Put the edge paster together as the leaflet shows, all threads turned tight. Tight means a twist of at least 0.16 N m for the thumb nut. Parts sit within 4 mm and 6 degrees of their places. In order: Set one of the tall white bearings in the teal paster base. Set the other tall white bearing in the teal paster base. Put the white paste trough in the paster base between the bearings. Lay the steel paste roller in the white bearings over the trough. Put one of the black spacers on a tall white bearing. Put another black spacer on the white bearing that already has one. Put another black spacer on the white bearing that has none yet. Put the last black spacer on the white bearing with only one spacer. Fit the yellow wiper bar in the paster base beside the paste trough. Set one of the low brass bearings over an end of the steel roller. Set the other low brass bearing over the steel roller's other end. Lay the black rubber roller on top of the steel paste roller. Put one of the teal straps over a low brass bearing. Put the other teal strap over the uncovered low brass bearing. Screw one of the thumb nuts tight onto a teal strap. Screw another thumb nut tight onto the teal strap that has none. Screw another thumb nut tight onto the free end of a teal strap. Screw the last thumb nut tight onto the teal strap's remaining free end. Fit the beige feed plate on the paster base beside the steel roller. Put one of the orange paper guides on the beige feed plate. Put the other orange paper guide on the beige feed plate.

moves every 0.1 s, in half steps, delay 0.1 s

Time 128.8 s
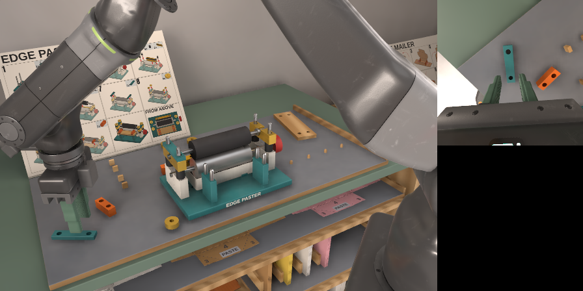C529 R433615389500600500505500600032e493491361

hold
hold
hold
R500516500
R500532500
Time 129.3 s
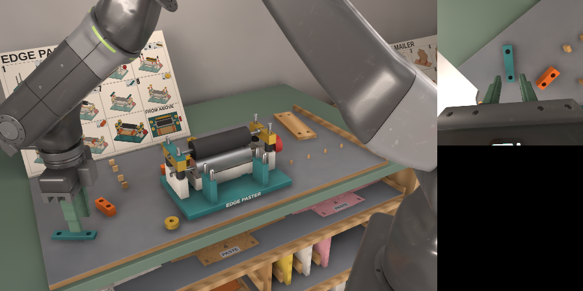C529 R433615389500600500505500600032e493491362

R502534500
R502526502
hold
R502504500
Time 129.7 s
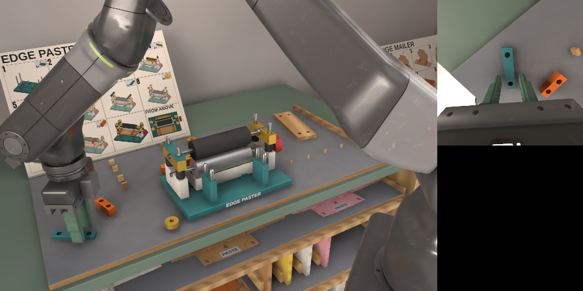C529 R433621389500600500505500600032e490495362

hold
R504498499500500500468
hold
R502498502
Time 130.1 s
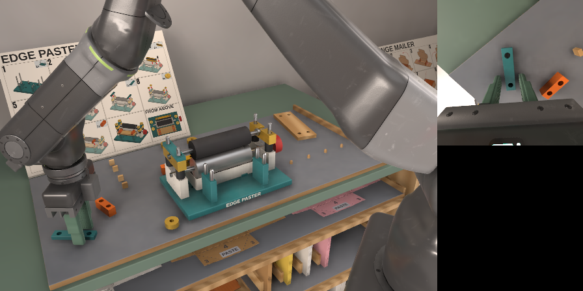C529 R433622389500600500505500600032e490495362

hold
hold
hold
hold
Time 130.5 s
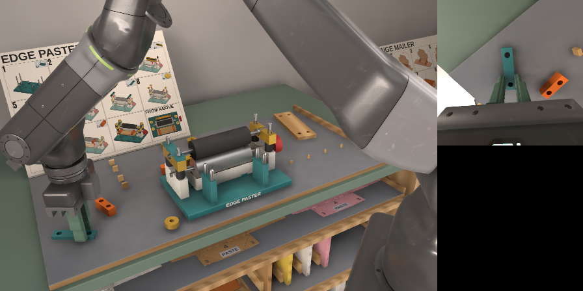C529 R433622389500600500505500600017e490495362

hold
R502482500
R506464501
R523442511500506500500
R544428525500514500500
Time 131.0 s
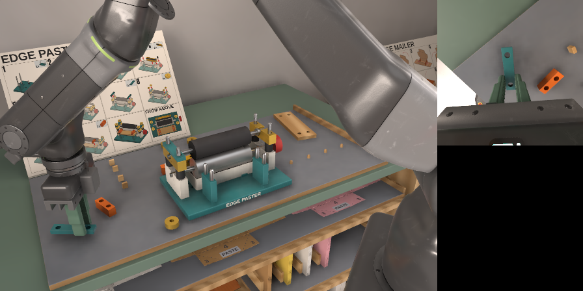C529 R434617390500600500505500600017e492493362

R566420539500522500500
R580422546500526500500
R589426550500528500500
R591430550500530500500
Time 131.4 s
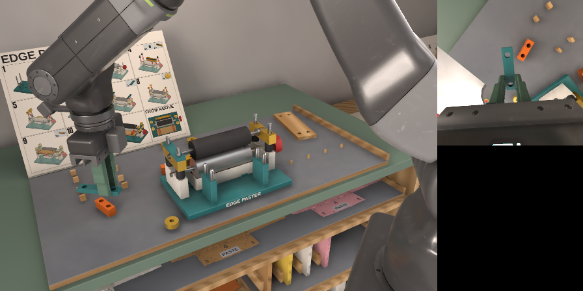C529 R448601398500600500522500598017e505481364

R593436551500530500500
R594440553500530498500
R598448556500532498500
R601458558502534500500
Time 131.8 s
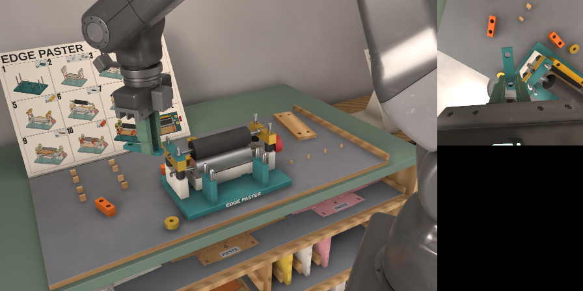C529 R468587409500600499543501590017e523470367

R605468559502534500500
R605478559500534498500
R607490560500536498500
R607502560502536500500
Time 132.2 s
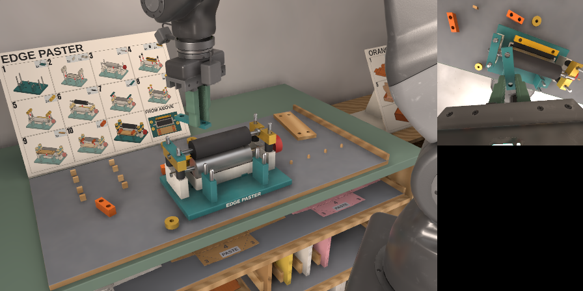C529 R490582422500600499565501576017e537464369

R607510560502536500500
R603516559500534498500
R592518554500530498500
R577520542502526500500
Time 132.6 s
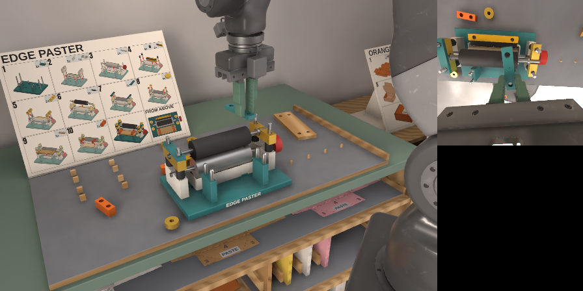C529 R512584435500600499582501557017e545463374

R551520528502518500500
R528518516
R512510508502504498500
hold
